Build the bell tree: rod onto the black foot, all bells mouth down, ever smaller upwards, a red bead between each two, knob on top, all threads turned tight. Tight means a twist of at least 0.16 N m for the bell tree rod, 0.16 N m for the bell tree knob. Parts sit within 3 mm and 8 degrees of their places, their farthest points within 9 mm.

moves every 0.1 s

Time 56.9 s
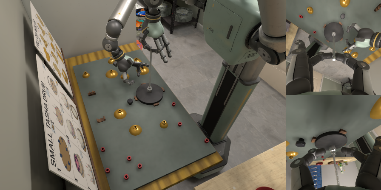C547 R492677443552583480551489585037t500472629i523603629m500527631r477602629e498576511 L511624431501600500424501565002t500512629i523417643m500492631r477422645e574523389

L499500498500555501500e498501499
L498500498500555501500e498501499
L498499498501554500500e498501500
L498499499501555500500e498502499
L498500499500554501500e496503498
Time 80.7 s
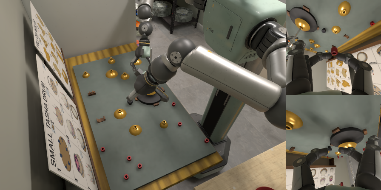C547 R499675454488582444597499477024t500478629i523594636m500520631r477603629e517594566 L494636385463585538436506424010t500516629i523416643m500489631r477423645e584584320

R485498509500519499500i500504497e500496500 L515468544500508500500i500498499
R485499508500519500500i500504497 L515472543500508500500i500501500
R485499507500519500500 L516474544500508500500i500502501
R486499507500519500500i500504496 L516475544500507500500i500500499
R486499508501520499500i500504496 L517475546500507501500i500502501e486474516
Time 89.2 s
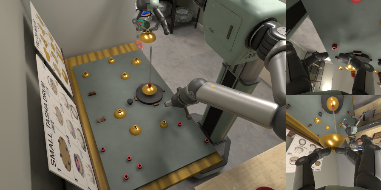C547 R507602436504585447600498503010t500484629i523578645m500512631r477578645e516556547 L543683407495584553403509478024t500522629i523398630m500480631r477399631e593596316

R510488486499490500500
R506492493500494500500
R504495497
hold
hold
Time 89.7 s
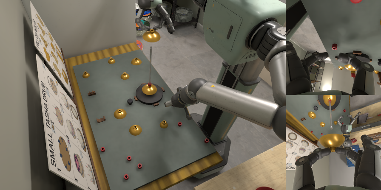C547 R510599431509585448599498514010t500484629i523578645m500512631r477578645e514553542 L543683407495584553403509478024t500522629i523398630m500480631r477399631e593596316

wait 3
R501500502
hold
R501499502
hold
hold
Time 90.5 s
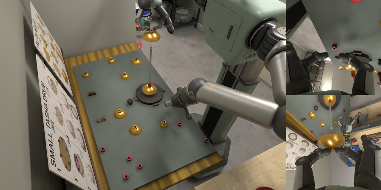C547 R509599431509585447599498514010t500484629i523578645m500512631r477578645e515554543 L543683407495584553403509478024t500522629i523398630m500480631r477399631e593596316

hold
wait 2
R501504501499500500500t500509495i500499500m500486492 L500504504
R501511501497500499500 L499509507
R500522502495500498500 L499513509
R500530503494500498500 L498514509
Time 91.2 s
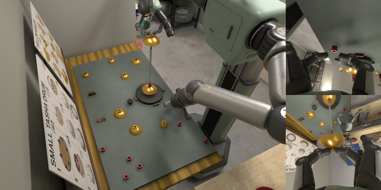C547 R509606431511582443599497514010t500484629i523577645m500512631r477578645e513558546 L542688410495584553403509478024t500522629i523398630m500480631r477399631e590598317

R501530502495500499500e496521512 L499513509e488505505
R501524502496500499500m500487493e498516509 L499509507
R502516501e498510504 L500504503
R502512500 Lt500498500m500502500r500499499
R502513500 Lt500495500m500505500
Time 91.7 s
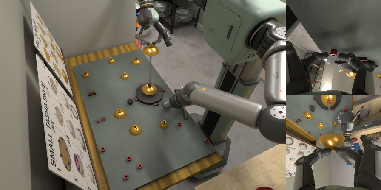C547 R510617432512579440599496514010t500484629i523577645m500512631r477578645e512566550 L542691412495584553403509478023t500521629i523398630m500481631r477399631e586599319

R501519501 L501500500500501501500t500495500m500505500
R501530501 Lt500496500m500505500r500498498
R501539500 L501499501500500500500t500497500m500505500
R501543501 Lt500497500m500505500
R501545501e494520498 L501499500t500496500
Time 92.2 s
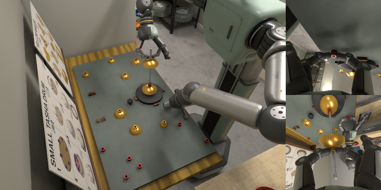C547 R510634432512579440599496514010t500484629i523577645m500512631r477578645e509575550 L542691412495584553403508478012t500517629i523398630m500487631r477400632e586600319

R501546500e494519497 Lt500501499m500501499
R502547500e494521496 L501498500t500498497i500501500m500506496r500498498
R502546501e494524497 L501494500t500495496i500504503m500510493r500502501
R501546501e495523494 L501487500t500493496i500507505m500512493r500505504
R501540500 L501476501i500506505r500506505
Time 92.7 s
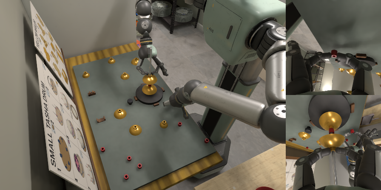C547 R510662432512579440599496514010t500484629i523577645m500512632r477578645e506586549 L542688412495584553403508478011t500517629i523407637m500488630r477406636e587598318

R501532500 L500465501500499500500t500492496i500504503m500513494r500505503
R502521501 L494454500500498500500i500502501r500503502
R502512501t500506496m500490494 L488451499500496500500i500502501e501473502
R501506500t500502499m500496498 L482449499500494500500i500503502m500512493r500505503
R501502500500499501500t500499500m500501500 L480451500500493500500t500491495i500505503
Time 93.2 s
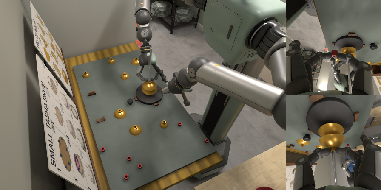C547 R510671432511579440599496514010t500484629i523577645m500512631r477578645e505592548 L535663412491585553405508471011t500517629i523411640m500489631r477412640e589586318

L478451500500493501500
R501498501t500499500m500502500 L478451501499493501500r500504502
R500497505t500498500m500502500 L479451504499493501500i500502501r500504502e492474509
R499497512t500496500m500504500 L479450508500493501500i500503501e490473512
R497495523t500494500i500512494m500507500r500512494 L480452514500493500500r500504502e487475512
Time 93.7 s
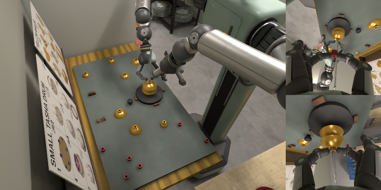C547 R509670436511579440599497514016t500481629i523578645m500515631r477578645e506592550 L523636414483585550409506458011t500517629i523417643m500489631r477417643e587573321

R496494534t500496500i500514492r500517491 L480454518500492500500i500503501e483475516
R494495543500502500500i500514492r500519488 L481455524500492501500i500504502r500503501e481474519
R492496548501505499500i500513491m500501499 L483458527499493501500e480474522
R492500551502509499500i500510493 L486463527499494501500
R492503550502512500500i500509493r500504496 L488470525500494501500i500502501r500502501
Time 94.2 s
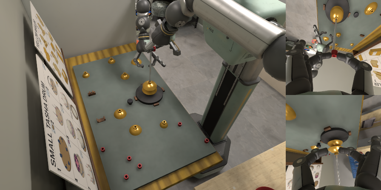C547 R505669461506580440600496504024t500478629i523598633m500520631r477595635e522592571 L513614427476585546416505446011t500517629i523421645m500489631r477421645e577559332

R491504549502514500500 L492480518500496501500
R491504548503514499500r500505496 L497488510500498501500
R491505549503514499500 L500494503
R491505549503514500500i500501499
R491504548503514500500r500504496
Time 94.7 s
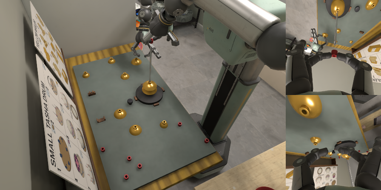C547 R500671488491582444597496478024t500478629i523602629m500520631r477600632e545596588 L511610431473585545418504444011t500517629i523422645m500489631r477423645e574555337

R491504549503514500500r500503497
R492504546502513500500r500503497
R492506540502512499500e529507508 L501499500
R492511527502509500500
R493515512502506500500
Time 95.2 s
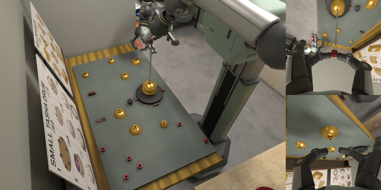C547 R495676509480584450591496458024t500478629i523602629m500520631r477599632e563599594 L511610431473585545417504444011t500517629i523422645m500489631r477423645e574555337

R495515503 L501500498
R497511496
hold
R502501499
hold
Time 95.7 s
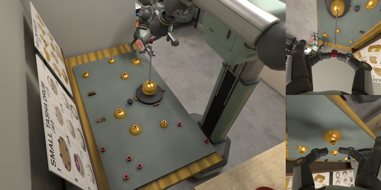C547 R494681508480585451590496456024t500478629i523602629m500520631r477599632e560599593 L511610431473585546418504444011t500517629i523422645m500489631r477423645e574555337

hold
hold
hold
R501498498
R501498497 L502499498
hold
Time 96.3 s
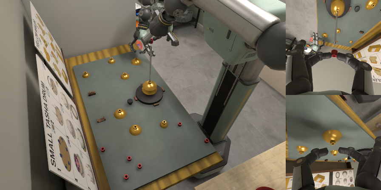C547 R494680508480585451590496456024t500478629i523602629m500520631r477599632e560599593 L511610431473585545418504444011t500517629i523422645m500489631r477423645e574555337

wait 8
L502499500
hold
hold
hold
R500504498 L503505499
R499509495 L503510498
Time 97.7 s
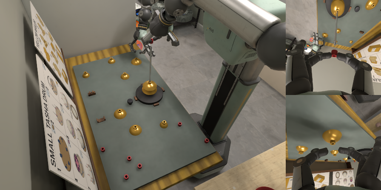C547 R494681508480585451590496456024t500478629i523602629m500520631r477599632e559599593 L511611431473585545417504444011t500517629i523422645m500489631r477423645e574556337

R499512493 L503512498
R498513491 L502511499
R498512492 L502512499
R499509494 L502515499
R500504497 L502523499e496509498
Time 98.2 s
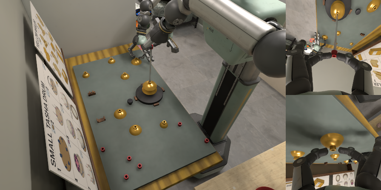C547 R492688504480585451590496456024t500478629i523602629m500520631r477599632e553598591 L511618431474585546417504444010t500517629i523422645m500489631r477423645e573559335

Rt500502500m500498500 L501532499m500513492e494514497
R501499500500501500500t500505500m500495500 L501541500e491520496
Rt500505500 L501546499e490524496
R501499499t500504500m500495500 L502547499e490525498
Rt500503500m500495500 L502548499e491527497
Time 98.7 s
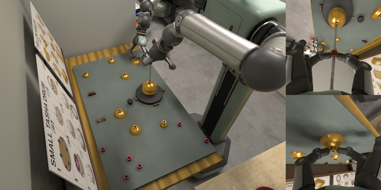C547 R492688504479585451589496455015t500482629i523602629m500515631r477599632e553598591 L511640431474585546417505444010t500517629i523422645m500489631r477423646e569570334

Rt500503500m500495500 L502547500t500492496m500512493e491527498
Rt500500499m500498499r500503497 L501544500e491526500
Rt500503497i500496504m500494496r500500499 L501540499e493525499
Rt500506495i500494505m500490493r500497502 L501533499m500511494e495521499
Rt500505496i500494505r500495504 L502522499e497513500
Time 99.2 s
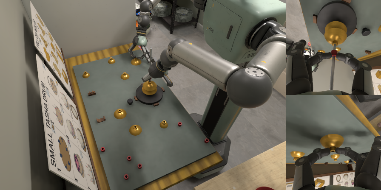C547 R492688504479585451589496455011t500484628i523600632m500512630r477596635e553598591 L511663431474585546417505444010t500516630i523422645m500489631r477423646e565583333

Rt500506497i500494505m500490495r500496503 L502513500500499500500t500494497m500508496
R502498500t500504499i500494505m500494498r500497502 L502504500t500498499m500503499
R502497500i500493505r500498501 Lt500501500m500499500
R501492499i500494504r500499500 L501500499
R501486499t500505498m500493497 L501499499t500502500
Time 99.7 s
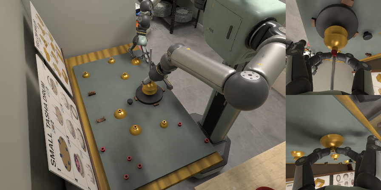C547 R492687504479585451589496455010t500484629i523590639m500512631r477586642e554598591 L512667431473585546418505443011t500517630i523422645m500489631r477423646e564585334

R501474499i500495503r500503498 L504498495t500503500i500493496m500496500r500493496
R502462497500499501500i500495503m500492496 L509497490t500505500i500486492m500493500r500486492
R505455488500496500500t500506497i500495503m500491495 L516495481t500505500i500486492m500492500r500483490
R507452479500494500500t500507496m500489494 L521494472t500503499i500487491r500484490
R508452471500492500500t500508496i500498501m500488493 L526496464i500488492r500488491
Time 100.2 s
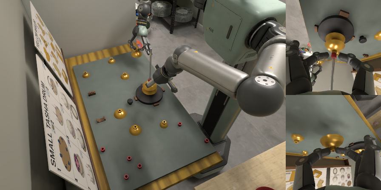C547 R493667499482584450592496460010t500484629i523584643m500512631r477586642e554597591 L517665423473585546418505443023t500522629i523408637m500481631r477406636e573585327

R509455468500491500500t500508495i500498501m500487492 L529500459501501499500i500490493r500492494e546502475
R509456468500491500500t500509495m500485491 L530505457501502499500r500495496e550504477
R509456468500491500500i500498501 L530510458500503499500i500497498
R509457467500491500500e469480481 L529512460500503499500m500500499
R510458467500491500500e470477478 L529513459500502499500
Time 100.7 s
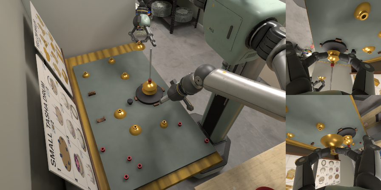C547 R497643481490584447597496476010t500484630i523582644m500512631r477586642e539589584 L532669400476585547416506446025t500522628i523398630m500480631r477397629e600588314

R510458466500491501500e472474477 L529513458501502499500
R511459463500491501500e471472472 L530513458501503499500
R511460461500491500500e472471470 L528512460500503499500
R511462461500491500500 L524513465500502499500
R511463460499491500500 L516516477500501499500
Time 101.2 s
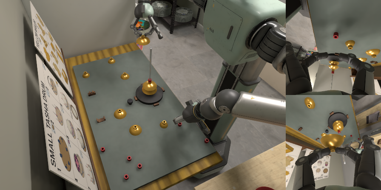C547 R502622461499585447600497493010t500484630i523582644m500512631r477586642e524574570 L546676379479584549414508450025t500522629i523398629m500480630r477398629e626594311

R512465459499491500500 L509520490500501499500
R512467459500491500500 L502517499
R511469459500491500500 L499512503
R511472462499492500500e489476463 L500506503
R511476467499493501500e493479468 L501501502
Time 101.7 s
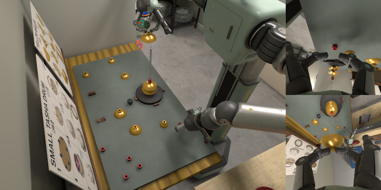C547 R507605438507585447600497509010t500484630i523582644m500512631r477586642e514560549 L548684376480584550413509451025t500522629i523398629m500480630r477398629e626596311

R509483478499495501500e495486477
R505489488499497500500
R502495496
hold
hold
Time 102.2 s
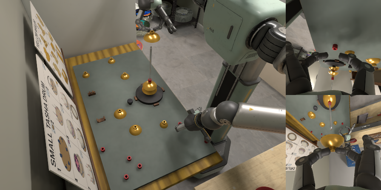C547 R510600431510584447599498514010t500484630i523582644m500512631r477586642e513556542 L548684377480584550414509451025t500522629i523398629m500480630r477398629e626596311

hold
R501499501
hold
R500499502 L500499502
R500500503
L500499502
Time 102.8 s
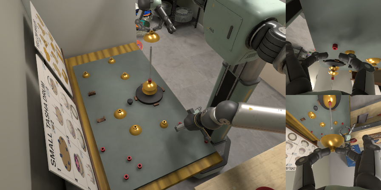C547 R509600431510584447599498514010t500484630i523582644m500512631r477586642e513556543 L548683377480584550414509451025t500522629i523398629m500480630r477398629e626596311

hold
hold
hold
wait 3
R501504502 L499504504
R501511502i500499500m500487492 L497509506
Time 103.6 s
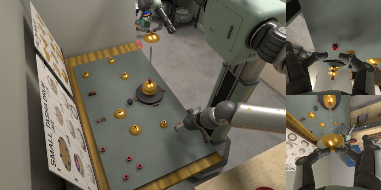C547 R509601431510584447599498514010t500484630i523581644m500512631r477587642e513556543 L547685378480584550414509451025t500522629i523398629m500480630r477398629e625596311

R501521502499500500500 L496513508
R500528502498500500500 L495513508
R500528502498500500500i500498501 L496512508
R501521502 L497509506
R502514502t500506496i500497501m500491495r500502499 L500505504
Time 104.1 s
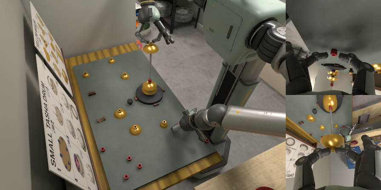C547 R509614432510583445599498514010t500484630i523579645m500512631r477587642e510564545 L545691381480585550414509451025t500522629i523398629m500480630r477398629e618598311

R502511501t500504498m500494497 Lt500498500m500501500
R502516501i500500499r500502498 L501499501500501501500t500495500m500505500
R501524501i500502499r500502499e497509501 Lt500495500
R500534501t500505497m500493496r500501499e496513501 Lm500505500
R501542501i500501500m500492496r500497502 Lt500497500m500505500
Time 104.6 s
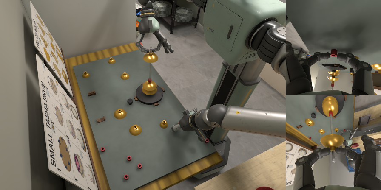C547 R510628432510583446599498514010t500484630i523579644m500512631r477589640e509569546 L545692381480584550413508451015t500518629i523398629m500485630r477398629e618598311

R501546501t500506496i500499501m500491495r500497502 Lt500497500m500505500
R501547501t500507496m500490494r500497502 Lt500497500
R501547501t500508495m500489493r500499500 Lt500499500m500500501
R501546501m500487492e494523498 L501498501t500499498i500501501m500504497
R501540501e496517496 L501493501t500496497i500506505m500509495r500504503
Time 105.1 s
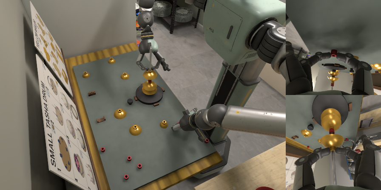C547 R510654432510583446599498514010t500484630i523578645m500512631r477585642e505582545 L545691381480584550413508451012t500517629i523398630m500487631r477398629e618598311

R501533501r500497502 L501487500t500494496m500512493r500507506
R501522501r500495502 L501476501i500506505e504490499
R501513501t500506496m500490494r500497502 L500465502t500492496i500506505m500512494r500506505
R501506501t500502499m500496498r500501499 L495456509500499500500i500506505r500506505
Rt500499500m500501500r500504498 L490452516i500507505r500506505
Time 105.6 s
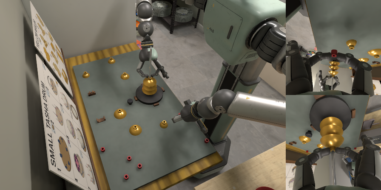C547 R510663432509583446599498514010t500484630i523578645m500512631r477583643e504588545 L543674383479584550414508450011t500517629i523407637m500488631r477407637e621593311

L487453521499499500500m500512493
R501498502t500499500m500502500 L484453524
R500498507t500498500i500504498m500504500r500504498 L484455525500499500500i500503502r500501501
R499497513t500495500i500514492m500506500r500510493 L483454526500498500500e472476505
R497495525t500495500i500517490m500507500r500511492 L483454528e471471507
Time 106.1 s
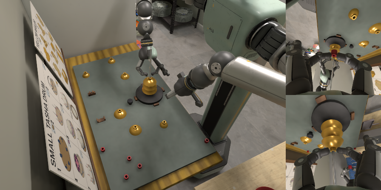C547 R509663436509583445599498514018t500481629i523586641m500516631r477591638e505587547 L535649396478585548415507448011t500517629i523413641m500488631r477411640e609583313

R495493536i500516490m500505500r500510492 L482456529500499501500
R494494546i500512491r500509493 L481458530500499501500
R494495552500499500500i500508494 L480459531500498501500
R494497554r500504497 L479460532
R494500554501500501500i500504497r500502498 L479462533500499501500e467472523
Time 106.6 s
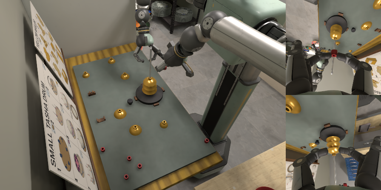C547 R506660459509583445599498515024t500478629i523601631m500520631r477601630e521589570 L525629411476585547416506446011t500517629i523413642m500488631r477411640e592568321

R494501553i500502498 L477465533500499501500e468472525
R494500551 L477467533500498501500
R494500546502500500500i500501499 L479471531
R496500540502500501500 L483476527500499501500
R497500527i500503497 L488483518
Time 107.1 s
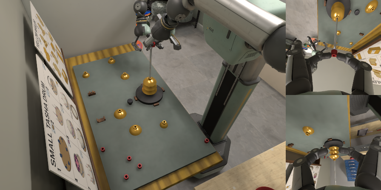C547 R503661487508584447599500514025t500478629i523601631m500520631r477602629e540593585 L512612430474585546418505444011t500517629i523413642m500488631r477411640e577555335

R499500516 L494489510
R501499506 L498495503
hold
R501499499
hold
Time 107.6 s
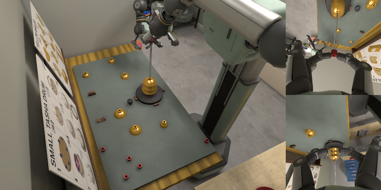C547 R503661490508584447599500514025t500478629i523601631m500520631r477602629e543594587 L510610431474585546418505444011t500517629i523413642m500488631r477411640e575554337

L502499500
hold
R502499498 L502499499
L502499498
hold
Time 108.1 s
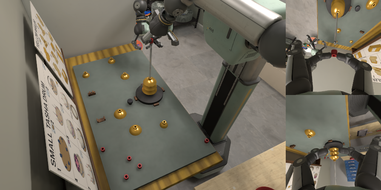C547 R503661490508584447599500514025t500478629i523601631m500520631r477602629e543594587 L511610431474585546418505444011t500517629i523413642m500488631r477411640e575554337

hold
hold
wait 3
L503505499499500501500
L503510498498500501500
L502511498
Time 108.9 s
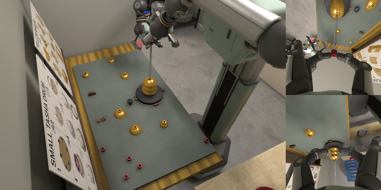C547 R503661490508584447599500514025t500478629i523601631m500520631r477602629e543594587 L511612431473585545417503444011t500517629i523413642m500488631r477411640e575554337

L502511499
L501513499
L501517499e497505499
L502527499
L502536500
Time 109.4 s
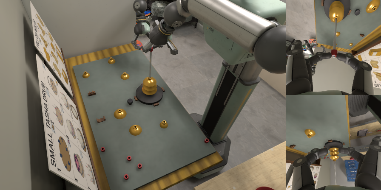C547 R503661490508584447599500514025t500478629i523601631m500520631r477602629e543594587 L511622431473585544417503444011t500517629i523413642m500488631r477411640e573558336

L502545500
L501548499
L502549499e489525498
L502548499e490524499
L502543499
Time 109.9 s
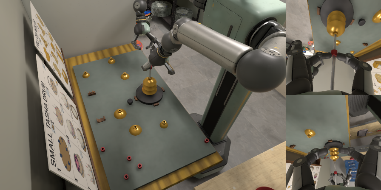C547 R503661490508584447599500514025t500478629i523601631m500520631r477602629e543594587 L511648431473585544417503444011t500517629i523413642m500488631r477411640e567571335

R501499499 L502535499
R499500495500501500500 L501523499
R496501489500502500500 L501513499t500494496m500509495
R490501479500503500500 L502506499500499500500t500498499m500503499
R483502470500504500500e470491480 Lt500501500m500499500
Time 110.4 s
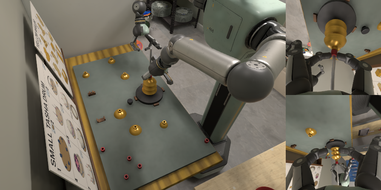C547 R500662485507584447599500512025t500478629i523601631m500520631r477602629e538593584 L511660431473585544418503443011t500517629i523413642m500488631r477411640e564579335

R478503462500505500500
R475504457500506500500 L502499498t500501500
R475505454500506499500 L504498495t500503500i500496497m500496500r500496497
R475504454500507500500 L508496490t500506500i500492494m500493500r500493495
R475503455500507500500 L515495481t500504500i500488491r500490492
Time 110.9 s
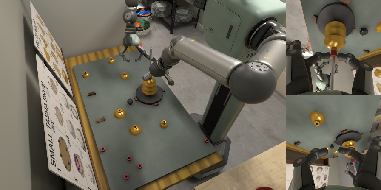C547 R485665463502585447600498501025t500478629i523600631m500520631r477602629e518589566 L512659429473585544418503443017t500520629i523411639m500485631r477408638e566578333

R475503455500506500500e470497458 L521494472i500490492
R475504453500506500500e472498456 L521495462500497500500i500492493m500498500e539500474
R475503453500507501500e476500455 L516499455500494500500i500495496r500496497e542503475
R475503455500507501500e479502455 L506505452501491500500i500496497r500497497e540508479
R477505455499507500500e482504454 L497510450501488499500r500496497
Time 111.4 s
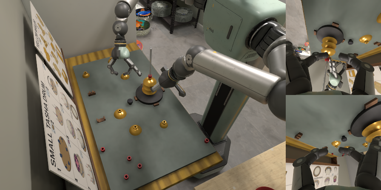C547 R470667438496585447599498489025t500478629i523600631m500520631r477602629e503589543 L520659408469585542423503436024t500522629i523398630m500480631r477403634e587580320

R485507453499507500500 L493511449501487499500r500496497
R496509451500507500500 L492512449500486500500
R512510454500507500500 L493512451500486500500r500496496
R523511458500506500500 L494511451501487500500r500497497
R522516464500505500500 L493511450501486500500
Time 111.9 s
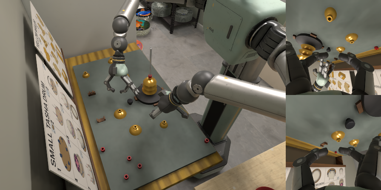C547 R470673412491585448597496477025t500478629i523600631m500520631r477602629e497593520 L514665380460585535441506419024t500522629i523397629m500480631r477399630e604586313

R513520473499504500500 L493510451500486500500
R505517483 L492511451500487499500
R501512492e500504488 L491511451500487499500
R500505498e500499492 L492511452500486500500e509503499
Re500501498 L493511451500486500500e506502499
